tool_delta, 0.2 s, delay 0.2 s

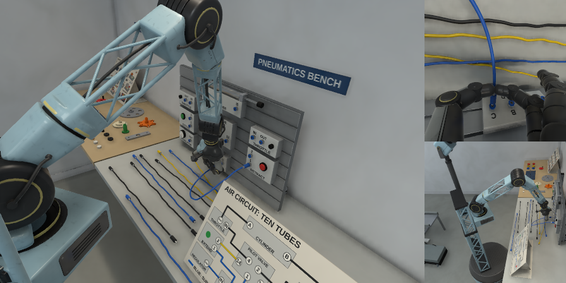R 30 696 1000, 4 95 30, -63 -21 74, 0, tips 0 -13 159, 30 95 176, 0 7 161, -30 95 176. Base. Camera 769, 3 49 87, 100 -5 0

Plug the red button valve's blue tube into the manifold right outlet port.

R492499506t500517487i500501500m500473480r500501500
